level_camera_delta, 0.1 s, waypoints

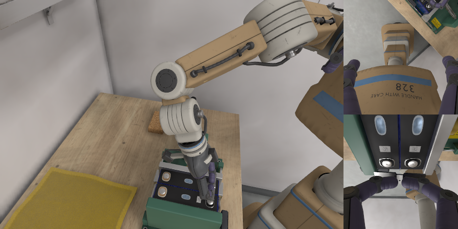R 120 502 282, 39 91 -10, 25 0 97, 4, tips 0 -12 130, 0 9 131. L 296 163 238, 0 100 0, -55 0 84, 126, tips 0 75 146, 0 -74 147. Camera 1574, 2 68 74, 100 -3 0

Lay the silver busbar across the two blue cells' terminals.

R507512498500497500496t500503498i500496497 L500500500
